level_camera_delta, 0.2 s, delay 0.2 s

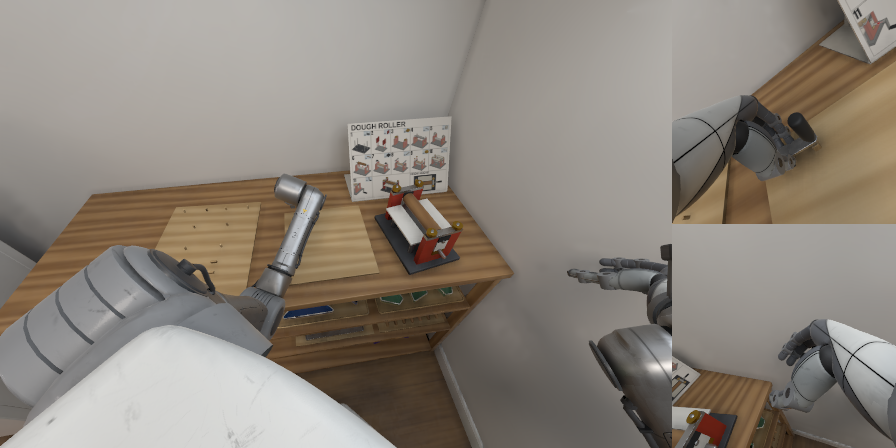R 465 381 240, -11 70 70, 99 1 15, 50, tips 13 18 134, 25 84 135, 6 84 136, -11 84 132. L -131 651 658, 0 100 0, 14 0 -99, 16, tips 16 -33 134, 26 -64 135, 7 -66 135, -11 -44 63. Base. Head 36 47. Camera 689, 0 73 68, 100 0 0

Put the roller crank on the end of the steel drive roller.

R500500500500500500499t500500500i500500500m500500500r500500500 L500478500500500500485t504464484i496519493m499516492r500498498 B500500500 E499500
